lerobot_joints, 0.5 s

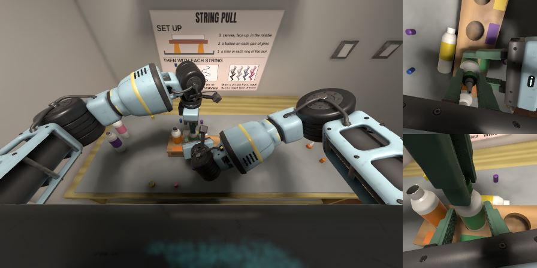R joints 101 9 -121 111 8 -78 116, 485 37 952, 85 25 -46, 27 -96 -2, 47. L joints 93 14 -77 86 -102 99 156, 489 32 1010, 1 0 -100, -100 5 -1, 23. Torso joints 489. Base. Head 0 50. Camera 127 0 1408, 64 0 -77, 0 -100 0
{"right_j1.pos": 100.6, "right_j2.pos": 9.4, "right_j3.pos": -120.6, "right_j4.pos": 111.4, "right_j5.pos": 8.5, "right_j6.pos": -78.4, "right_j7.pos": 116.3, "right_grip.pos": 43, "left_j1.pos": 93.4, "left_j2.pos": 14.3, "left_j3.pos": -77.1, "left_j4.pos": 85.8, "left_j5.pos": -101.9, "left_j6.pos": 99.2, "left_j7.pos": 156.5, "left_grip.pos": 21, "t1.pos": 489.3, "forward.pos": 0.0, "left.pos": 0.0, "turn_left.pos": 0.0, "pan.pos": 0.0, "tilt.pos": 50.4}

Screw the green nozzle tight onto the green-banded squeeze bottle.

{"right_j1.pos": 100.6, "right_j2.pos": 9.2, "right_j3.pos": -120.5, "right_j4.pos": 111.1, "right_j5.pos": 8.7, "right_j6.pos": -78.6, "right_j7.pos": 116.1, "right_grip.pos": 32, "left_j1.pos": 95.3, "left_j2.pos": 15.1, "left_j3.pos": -80.1, "left_j4.pos": 86.2, "left_j5.pos": -99.7, "left_j6.pos": 96.8, "left_j7.pos": 101.0, "left_grip.pos": 17, "t1.pos": 489.2, "forward.pos": 0.3, "left.pos": -0.1, "turn_left.pos": 0.0, "pan.pos": 0.0, "tilt.pos": 50.4}
